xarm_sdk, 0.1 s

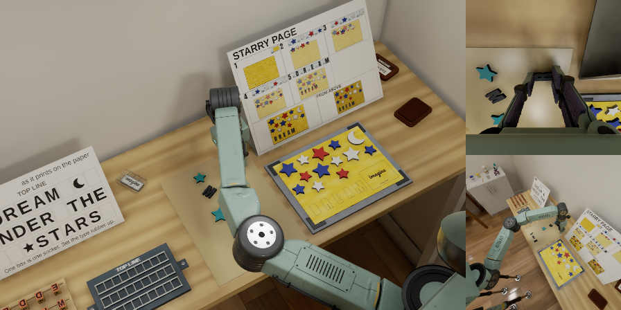R 851 -30 873, -1 -4 -100, -20 -98 4, 31. Base. Camera 112 531 2147, 48 -36 -80, -65 -76 -5
arm.set_servo_cartesian([851.3, -29.7, 872.9, 177.6, 0.0, -11.6])
arm.set_gripper_position(221)
base.move(0.0, 0.0, 0.0)

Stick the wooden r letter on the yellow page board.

arm.set_servo_cartesian([850.4, -30.1, 882.1, 177.6, 0.0, -11.8])
arm.set_gripper_position(180)
base.move(0.1, 0.1, 0.0)
